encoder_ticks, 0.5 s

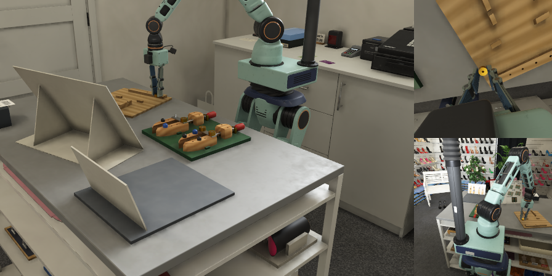R joints 32 35 -5 108 5 38 -44, 412 -279 61, 0 1 -100, 6 -100 -1, 24. Torso joints 429. Base. Camera 1462 1218 638, -61 -68 -40, -75 66 1
2414,2447,1990,3274,2107,2476,1547,24,429,0,0,2048

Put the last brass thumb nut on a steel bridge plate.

2359,2397,2080,3296,2022,2505,1384,15,429,0,0,2048
